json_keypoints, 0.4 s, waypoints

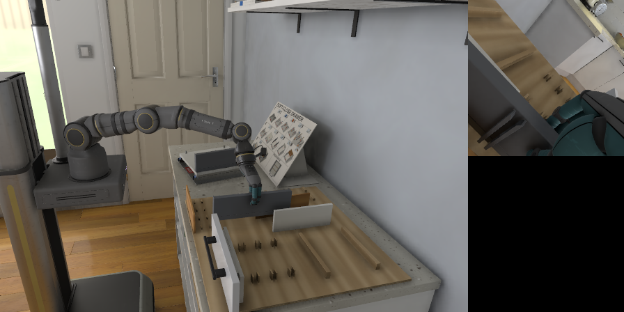R 594 -331 105, 0 0 -100, 4 -100 0, 11, tips 13 27 104, 17 50 105, 3 50 105. Base. Camera 303 -1212 627, 23 90 -37, 97 -24 2
{"arm": {"points": [594.8, -331.5, 225.5, 593.9, -315.5, 105.5, 595.1, -346.4, 105.4], "thumb": [12.7, 26.7, 104.4], "index": [16.7, 49.9, 105.3], "middle": [3.3, 50.5, 104.9]}, "base": [0.0, 0.0, 0.000]}

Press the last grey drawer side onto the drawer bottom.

{"arm": {"points": [590.8, -311.6, 294.0, 589.1, -301.2, 174.1, 591.6, -321.0, 174.0], "thumb": [14.8, 44.1, 98.3], "index": [17.0, 38.3, 101.5], "middle": [3.7, 44.9, 102.7]}, "base": [0.1, 0.1, 0.000]}
